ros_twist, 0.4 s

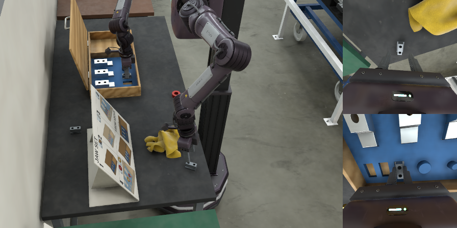R 346 -108 37, -1 4 -100, 8 -100 -4, 16. L 86 479 84, -16 7 -99, -41 -91 0, 49. Base. Camera 299 1536 1348, -9 -71 -70, -100 8 5

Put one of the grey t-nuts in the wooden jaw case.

right_twist: {linear: {x: -0.002, y: 0.002, z: -0.008}, angular: {x: -0.07, y: 0.00, z: 0.00}}
right_gripper: {position: 0.000}
left_twist: {linear: {x: -0.001, y: -0.001, z: 0.001}, angular: {x: 0.00, y: 0.00, z: 0.00}}
left_gripper: {position: 0.049}
cmd_vel: {linear: {x: 0.000, y: 0.000}, angular: {z: 0.000}}
